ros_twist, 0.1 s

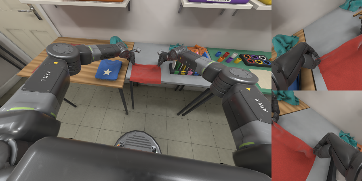R 704 -95 32, 0 21 -98, 98 20 5, 0, tips 15 38 125, 17 51 125, 6 45 63, -10 43 56, -22 42 51. L 690 115 31, 0 -21 -98, -100 0 0, 0, tips 16 -39 123, 17 -54 124, 7 -45 63, -10 -43 56, -22 -42 51. Base. Head 8 54. Camera 98 10 557, 52 8 -85, 14 -99 -1

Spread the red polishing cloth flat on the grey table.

right_twist: {linear: {x: 0.030, y: -0.002, z: -0.039}, angular: {x: 0.00, y: 0.00, z: 0.00}}
right_gripper: {position: 0.000}
right_thumb: {thumb_x: 0.000, thumb_y: 0.000, thumb_z: 0.000}
right_index: {index_x: 0.000, index_y: 0.000, index_z: 0.000}
right_middle: {middle_x: 0.000, middle_y: 0.000, middle_z: 0.000}
right_ring: {ring_x: 0.000, ring_y: 0.000, ring_z: 0.000}
right_little: {little_x: 0.000, little_y: 0.000, little_z: 0.000}
left_twist: {linear: {x: 0.028, y: -0.005, z: -0.029}, angular: {x: 0.00, y: 0.00, z: 0.00}}
left_gripper: {position: 0.000}
left_thumb: {thumb_x: 0.000, thumb_y: 0.000, thumb_z: 0.000}
left_index: {index_x: 0.000, index_y: 0.000, index_z: 0.000}
left_middle: {middle_x: 0.000, middle_y: 0.000, middle_z: 0.000}
left_ring: {ring_x: 0.000, ring_y: 0.000, ring_z: 0.000}
left_little: {little_x: 0.000, little_y: 0.000, little_z: 0.000}
cmd_vel: {linear: {x: 0.000, y: 0.000}, angular: {z: 0.00}}
head: {pan: 0.00, tilt: 0.00}
